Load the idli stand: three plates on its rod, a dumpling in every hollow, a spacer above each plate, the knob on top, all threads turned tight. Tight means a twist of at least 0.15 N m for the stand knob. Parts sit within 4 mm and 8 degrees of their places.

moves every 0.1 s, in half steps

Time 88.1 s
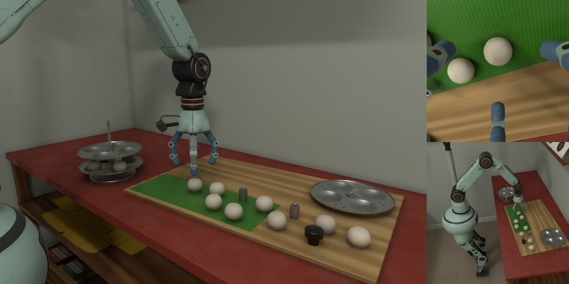C515 R485569450500600500495500600095t500445646i548528647m452528647e446442406

Rt500507500i495497500m505497500
R500504500t500513500i490494500m510494500
R500510500i490494500m510494500
R500514500t500512500i490494500m510494500
R500516500t500510500i490494500m510494500
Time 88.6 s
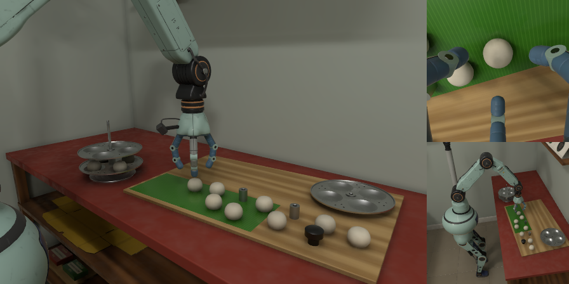C515 R485571450500600500495500600068t500460646i537522647m463522647e446443407

R499518502t500503500i496497499m504497499
R499518502t500503500i496498500m504498500
R500518500t500502499i497498499m503498499
R500518500t500507499i493496499m507496499
R500518500t500501500i498499500m502499500
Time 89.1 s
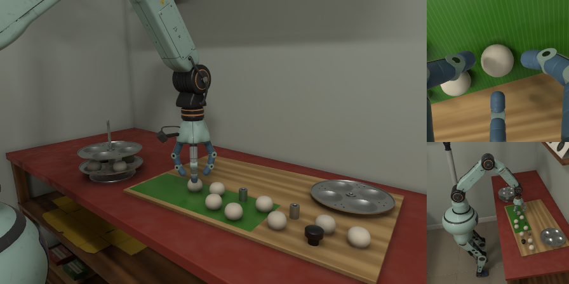C515 R485576450500600500495500600052t500467646i529517646m471517646e448446409

R500516500t500504500i495497499m505497499
R500512500t500498501i502501501m498501501
R500512500
R500510500
R500508500
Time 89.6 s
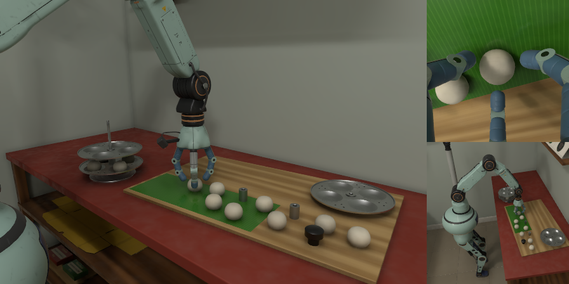C515 R485579450500600500495500600053t500466647i530517647m470517647e449448410

R500508500
R500508500i499500500m501500500
R500508500t500504499i495497499m505497499
R500508500t500503500i497498500m503498500
Rt500504499i496497499m504497499
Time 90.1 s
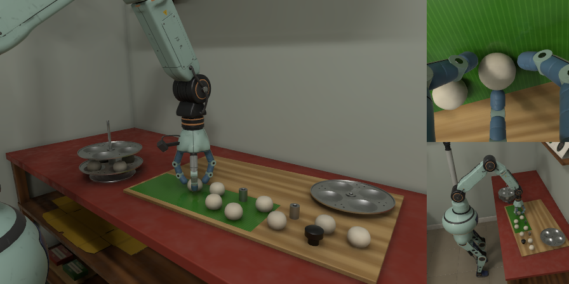C515 R485582450500600500495500600047t500468646i527516646m473516646e450449411

Rt500499500i500500501m500500501
Rt500504500i496498500m504498500
hold
Ri495497500m505497500
Rt500504500i496497500m504498500
Rt500504500i496498500m504498500
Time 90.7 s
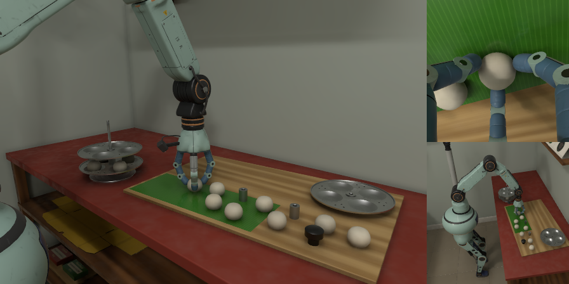C515 R485582450500600500495500600038t500473646i523513647m477513647e450449411

Rt500499500i498499500m500500499
Rt500502499i495498498m505497498
Rt500506498i491495496m509495496
R500496500t500508497m510494496
R492474501t500506498i493496497m508496497
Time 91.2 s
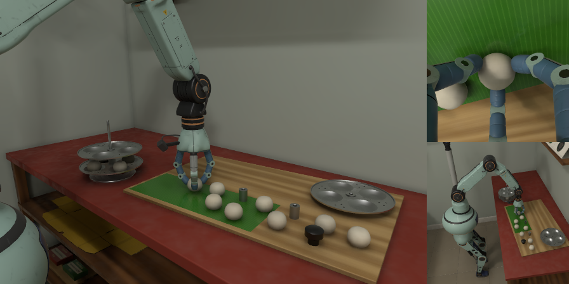C515 R485581450500600500495500600034t500474646i521512646m478512646e450449411

R479448501499498502500
R449438505499494502500
R421442511500492500500
R406450514500492500500i492495497m508495497
R401458517500492500500t500506498i491494496m509495497
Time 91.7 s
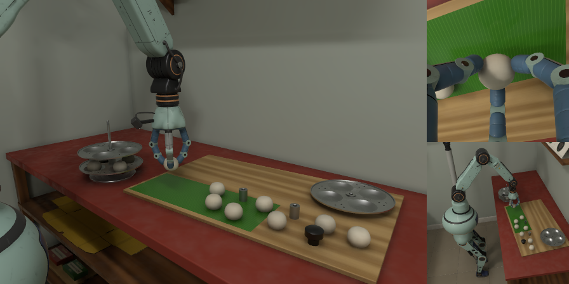C515 R466566452501600500489500599033t500474646i521512646m479512646e437437406

R398464520499492502500t500507497i490494495m510495496
R395466521499492502500
R396468523499492502500i490495496
R397470525500492503500t500507498
R396474529500492503500
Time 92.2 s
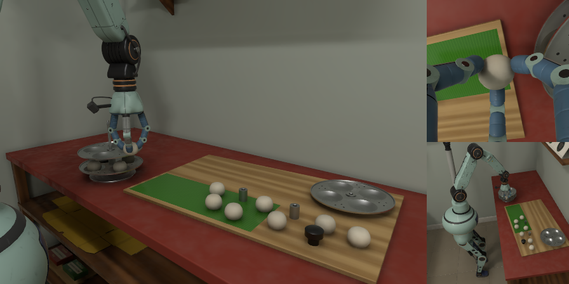C515 R438557458501600500482501598032t500475645i520512646m480511646e422429404

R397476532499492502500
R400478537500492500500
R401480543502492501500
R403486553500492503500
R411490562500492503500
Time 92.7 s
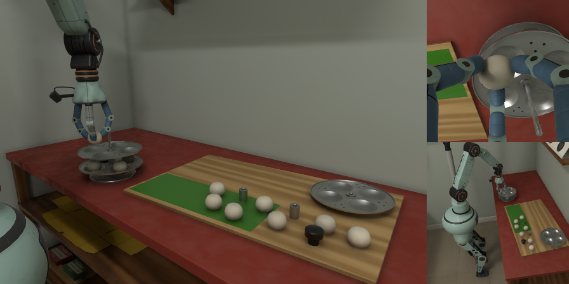C515 R410552469501600499474501597031t500476646i520512646m480511646e409428406

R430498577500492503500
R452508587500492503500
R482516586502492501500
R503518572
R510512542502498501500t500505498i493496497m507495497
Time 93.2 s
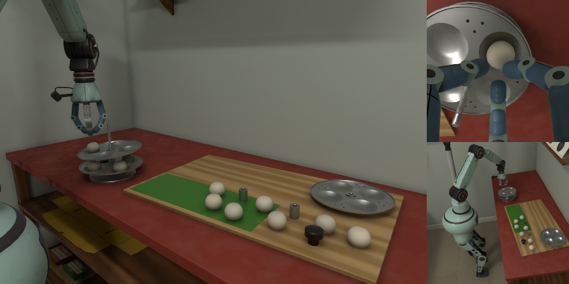C515 R402554489500600499469501595015t500481644i512507642m488508642e404438420

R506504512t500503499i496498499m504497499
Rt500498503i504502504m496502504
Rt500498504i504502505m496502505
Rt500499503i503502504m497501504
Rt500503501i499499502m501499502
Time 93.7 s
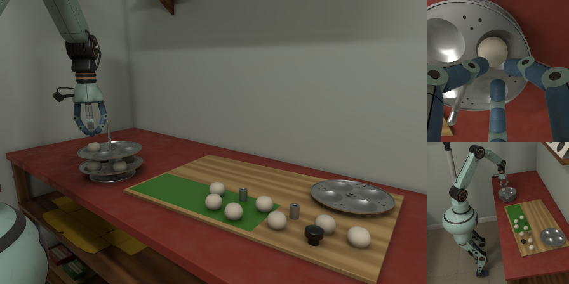C515 R402554490500600500468500595018t500481647i514508646m486508647e405439421

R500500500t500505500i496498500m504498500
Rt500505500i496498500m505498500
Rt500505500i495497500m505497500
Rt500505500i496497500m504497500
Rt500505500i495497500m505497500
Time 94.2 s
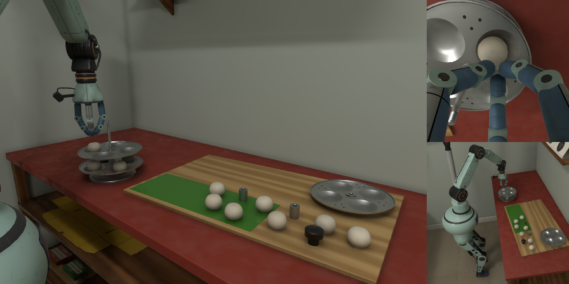C515 R402554490500600500468500595004t500489647i508504647m492505647e405439421

Rt500505500i495497500m505497500
Rt500491500i509506500m491506500
Rt500478500i520512499m480512499
Rt500476500i523514499m477513499
Rt500483500
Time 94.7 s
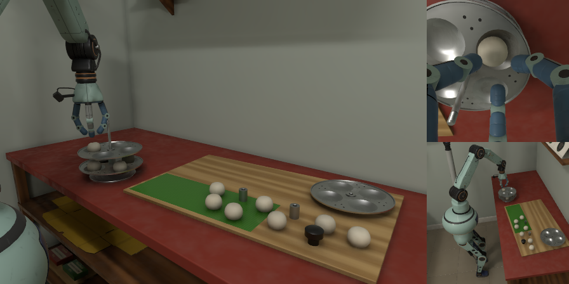C515 R402554490500600500468500595042t500470647i524514647m476514647e405439421

Rm491505500
hold
hold
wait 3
R501512496494500498500t500502500i498499500m501499500
R504526493488500493500
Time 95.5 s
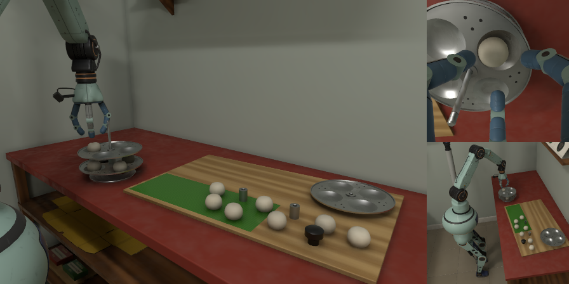C515 R402555489500600498468502595053t500466647i530518647m470517647e405440422

R502538494489500494500
R500542497493500496500t500501500m501500500
R501538498t500501500i498499500m502499500
R500528500i499499500
R500514500i499499500
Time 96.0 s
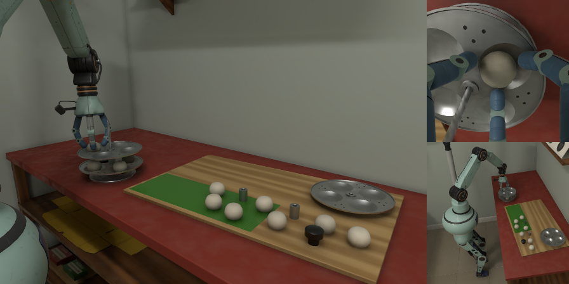C515 R403565488504600492469509594048t500468647i528516647m472516647e404446427

hold
hold
Rt500506500i496497500m505498500
hold
Rt500506500i496498500m505497500
Rt500506500i495498500m505497500
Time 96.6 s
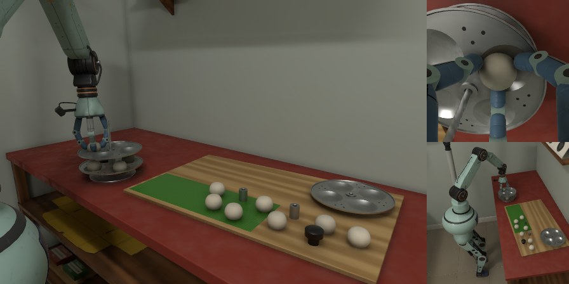C515 R403565488504600492468509594038t500473647i524514647m477514647e404446427

Rt500501500i495498500m501499500
Rt500503499i498499499m502498499
Rt500506497i494496497m507496497
Rt500508497i493495497m510495496
Ri493495497
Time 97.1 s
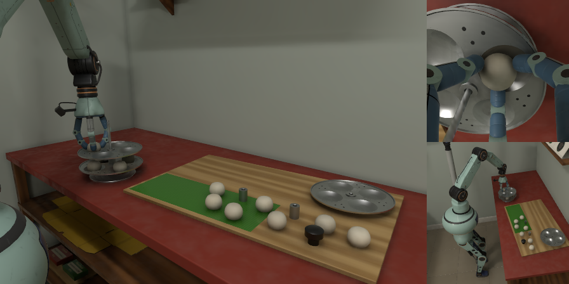C515 R403565488504600492468509594035t500475647i522513646m478513647e404446427

R500496500504500501500
R499494502509500505500i493496497
R499492502511500506500m507494497
R500492503511500506500
R502496501509500505500
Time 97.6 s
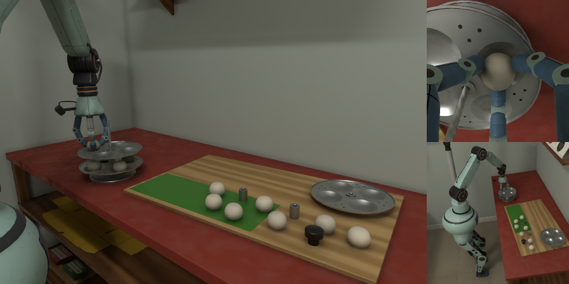C515 R403564489500600499468501595033t500476647i522512646m478513647e405443425

R500500503509500505500
R499500502511500506500
R499500502511500506500i493498498m509495497
Rm509495496
Ri493497498
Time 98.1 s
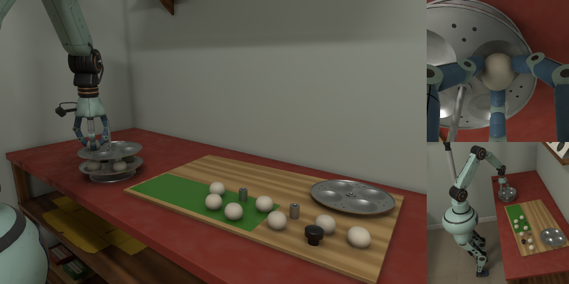C515 R403564489496600507468492595033t500476647i521512646m478512646e406441423

Rt500507497
hold
R500500500i492496497m509495496
R500506500
R500512500t500505498i494497497m507496497
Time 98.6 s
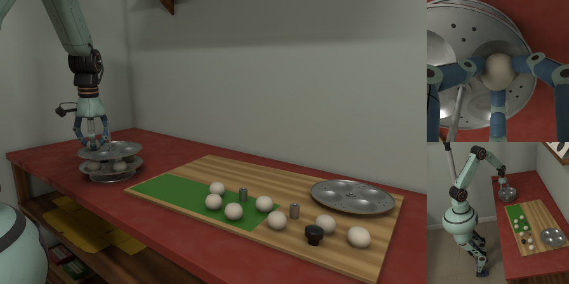C515 R402564490496600507468492595032t500477646i522512646m479512646e406441423

Rt500502499i498499499m502499499
Rt500499500i501501500m499501500
R500500500t500497500i503502500m497502500
Rt500495500i505503500m496502500
Rt500492500i506503500m494503500
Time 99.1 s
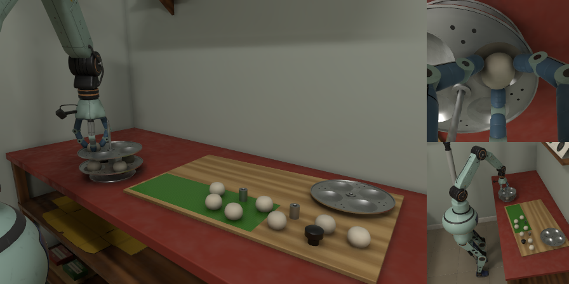C515 R402566490496600507468492595038t500474646i524514646m477514646e406442423

Rt500494500i504502500m496502500
hold
R500496500t500497500i502501500m497501500
R500476500498500499500
R500454500497500497500
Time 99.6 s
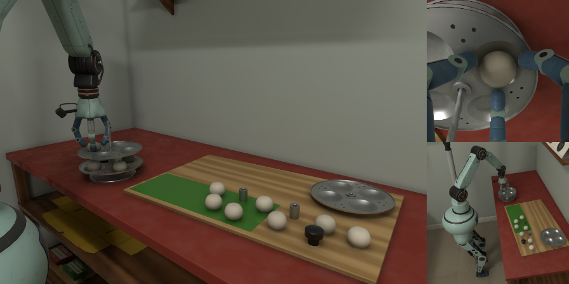C515 R403564490496600507468492595050t500467646i529516646m471516646e406441423

R499446502491500495500
R499452502487500494500
R499474502491500495500
R500492500
R501500498498500499500
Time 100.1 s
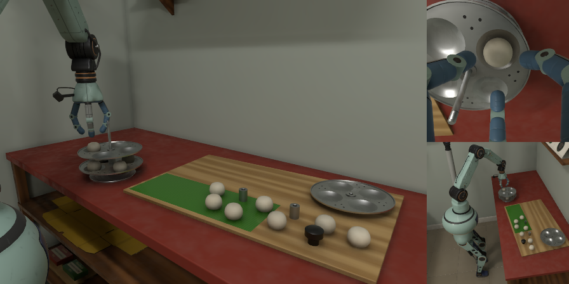C515 R402554490500600500468500595052t500466646i529517646m470517646e405438420

hold
R500500500
R504500501t500499500i501501500m499501500
R534502497500498500500
R566506489
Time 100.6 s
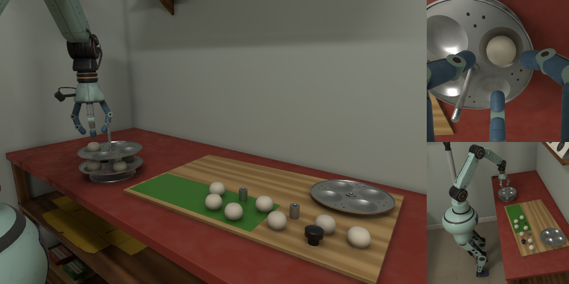C515 R405554489500600500468500595053t500465646i530517646m470517646e406439420

R582508466500496500500
R585510443500494500500
R580510424500494500500
R574510419500494500500
R573510417500494500500
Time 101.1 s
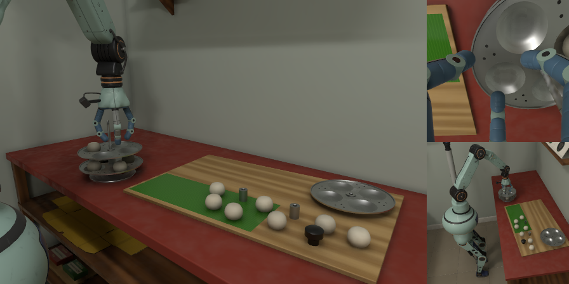C515 R428557474499600500463500593054t500465646i530518646m469518646e416434413

R571512419498494499500
R577512421498494499500
R581512426498494499500
R586514433498494499500
R591516440498494499500
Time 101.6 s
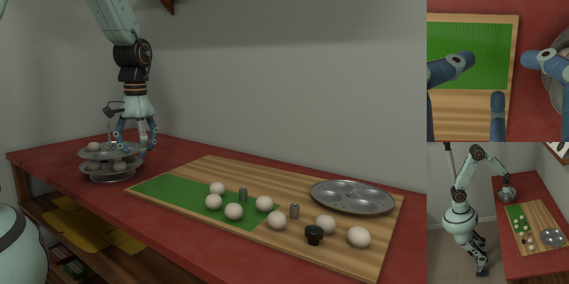C515 R450560454499600500458500591054t500465646i530518646m469518646e427430404

R596518449500494500500
R601518458500494500500
R603518468498494499500
R605518475498494499500
R606518483500494497500
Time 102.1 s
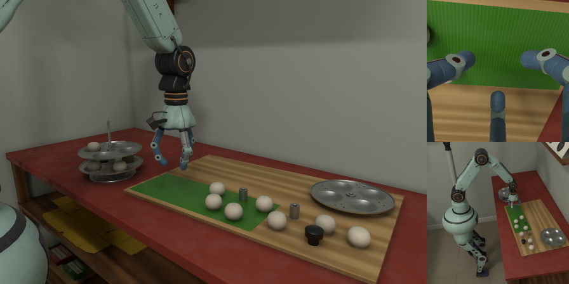C515 R478565443499600500452499588054t500465646i530518646m469518646e441436402

R607518489500496497500
R595516495498496499500
R578512496
R544506500500498497500
hold
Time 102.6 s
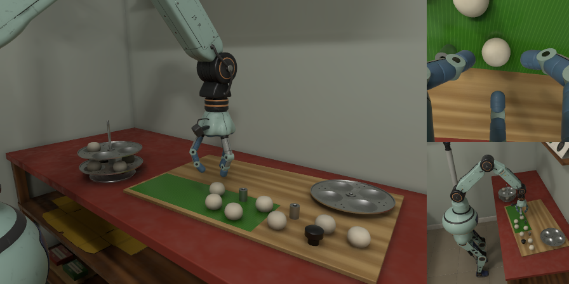C515 R500569442499600499449500586054t500465646i530518646m469518646e453445402

hold
hold
R500520500
R501540498
R501548498503500500500
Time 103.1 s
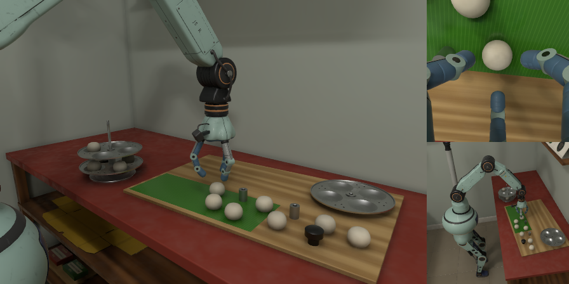C515 R500573442500600499449500586054t500465646i530518646m469518646e455447403

R498546499t500503500i497498500m503498500
R498536499m504498499
R500526500m503499500
R500514500t500502499i497498499m503498499
Rt500499500i501500500m499500500
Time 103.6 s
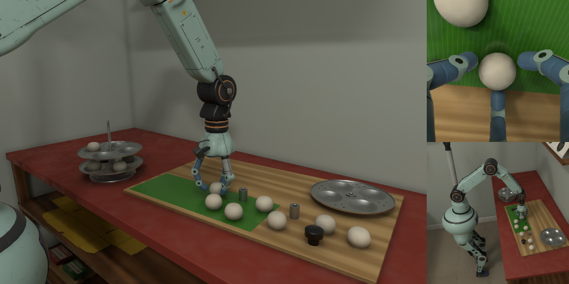C515 R500582442500600501449499586047t500468646i527516646m473516646e458452405

R500500500t500503499i497498499m503498499
Rt500503501i498499501m503499501
Rm503499501
Rt500503501i498499501m502499501
Rt500504500i496498500m504498500
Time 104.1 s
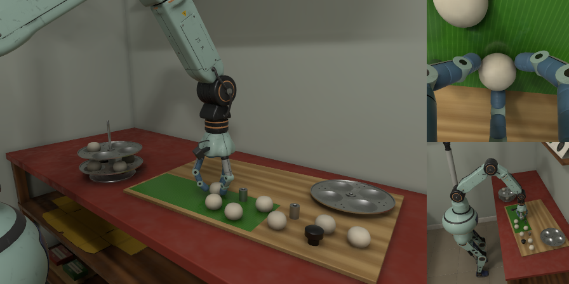C515 R500582442500600501449499586040t500472647i525514646m476514647e458452405

Rt500505500i496498500m504497500
Rt500505500i496498500m504497500
Rt500501500i499500500m501499500
Rt500504498i495497498m505497498
Rt500507497i491494496m510494496
Rt500509496i489493495m512493494
R497496500m511493495
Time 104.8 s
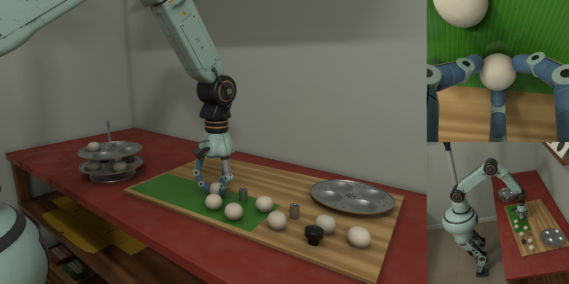C515 R500582442500600501449499586034t500475646i522512646m479513647e458452405

R488480506t500507497i492496496m508495496
R474462513500502500500t500505498i493497497m506496497
R447454524500506500500
R421454534499510502500
R410456540499510502500
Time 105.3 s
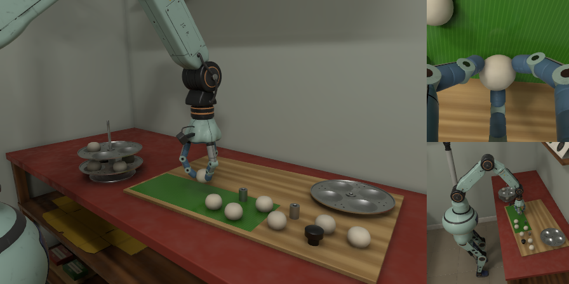C515 R489572446500600501453500588033t500476646i521512646m479512646e449444405

R409460542500510500500
R409462542500510500500t500506498i492495497m508496497
R406464542499510502500t500507498i491494497m509496497
R405466544499510502500t500507497i490494496
R405466544502512501500
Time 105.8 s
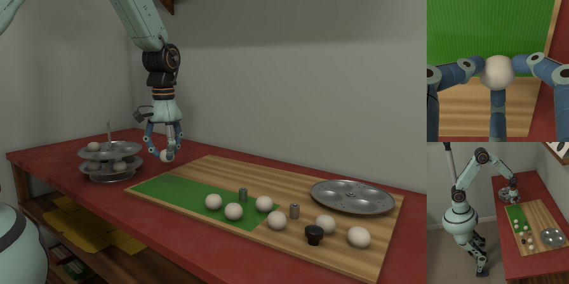C515 R463562458501600500462500592032t500476646i521512646m480512646e433435407

R406468542502512501500
R405472541499510502500
R400480540499510502500
R399486539502510501500
R400492534502510501500
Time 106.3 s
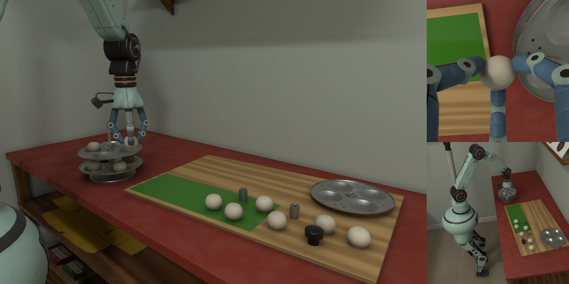C515 R436555468501600500472500596032t500477645i521512646m480512646e419431409

R401494533500510503500
R410496528500508503500
R427498523502506501500
R459498513
Rt500503499i493496497m505498498
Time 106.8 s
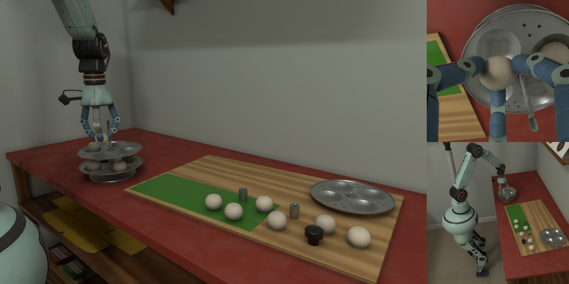C515 R414554474501600501478500598031t500477645i521512646m480512646e410431411

R500500500499500502500
hold
Rt500504499
R503504500
R503528500
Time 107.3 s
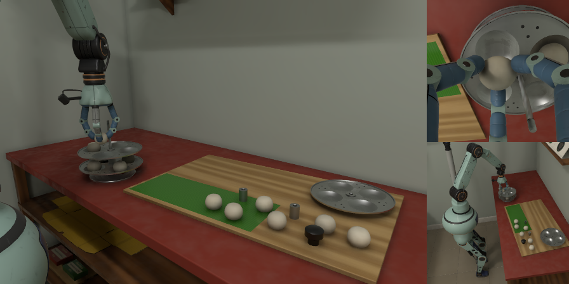C515 R415555474500600500478500598032t500476646i521512646m480512646e410432412

R503552500
R502554501
R500540500t500503499i495497498m504498499
R500522500t500501500i498499500m501499500
Rt500499500i501501500m499501500
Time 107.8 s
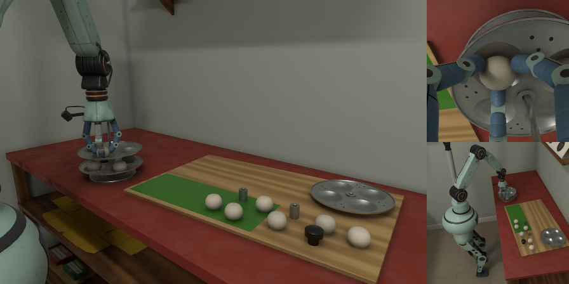C515 R415566474500600500478500598033t500475646i521512646m479512646e411437418

Rt500497500i503502500m497502500
Rt500495500i504503500m496503500
Rt500494500i505503500m495503500
hold
Rm497501500
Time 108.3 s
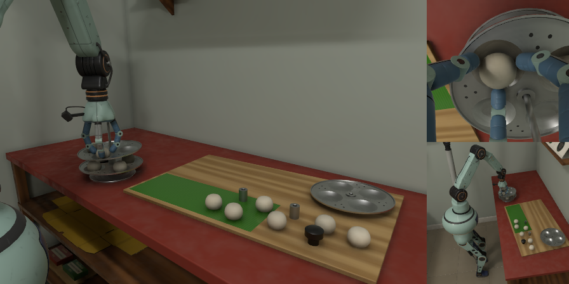C515 R415566474500600500478500598045t500469646i526515646m474516646e411437418

R500496500t500496500i504502500m496502500
R501474498
R507452495500502500500m497501500
R530448478500508500500
R556456463500514500500
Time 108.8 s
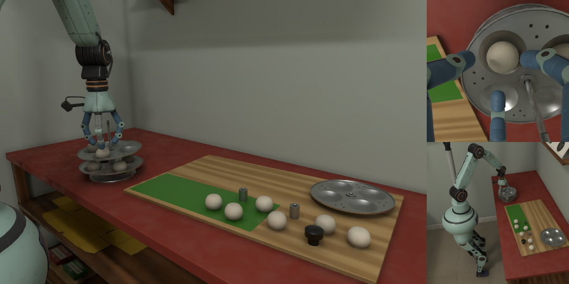C515 R418558473500600500481500598053t500465646i530517646m470517646e412432412

R576468451500518500500
R585480446500520500500
R588488443500520500500
R589496441498520499500
R591504442498522499500
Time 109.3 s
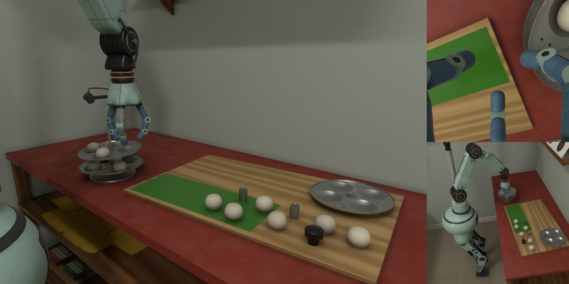C515 R441552458500600501499499600054t500465646i530517646m470517646e421427401

R591514442498522499500
R588520446498520499500
R587528444498520499500
R584532445498520499500
R585534446498522499500
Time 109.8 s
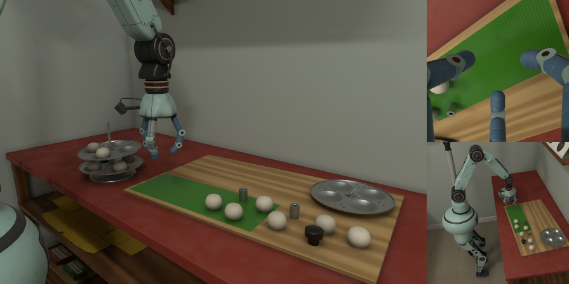C515 R466558443499600500519500598054t500465646i530517646m470517646e433429398

R585536446498522499500
R587534444500520497500
R587530444500520497500
R584524445500520500500
R575518453500516500500
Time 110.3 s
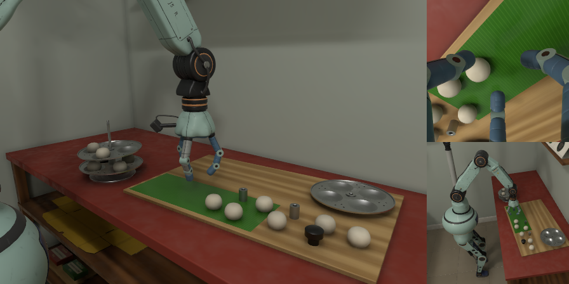C515 R489567428499600500538500593054t500465646i530517646m470517646e448436395

R562514462500512497500
R535508477
R511502493498502499500
R500500500
hold
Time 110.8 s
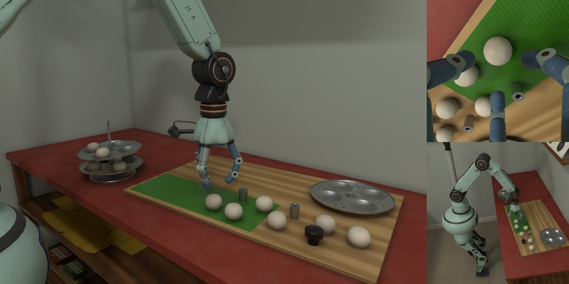C515 R498569423500600500543500590054t500465646i530517646m470517646e453439393

R500504500
R499520502
R499538502
R499544502
R500544500t500503500i497499500m502499500
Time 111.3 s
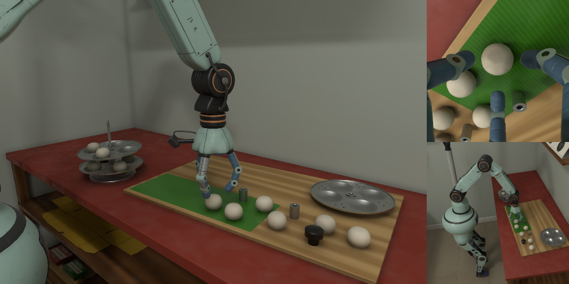C515 R498576423500600500543500590054t500465646i530517646m470517646e456442395

R500536500t500503499i496498499m504498499
R500526500t500503500i498499500m502499500
R500514500t500503499i497498499m504498499
Rt500499501i501501501m499501501
Rt500502499i496498499m504498499
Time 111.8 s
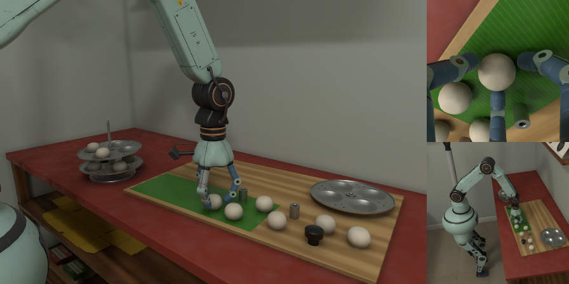C515 R498582423500600500543500590046t500469646i527516646m473515646e458446397

Rt500503501i498499501m502498501
Ri497498500m503498500
Rt500503501i498498501m503498501
Rt500505500i497498500m504498500
Rt500505500i496498500m504498500
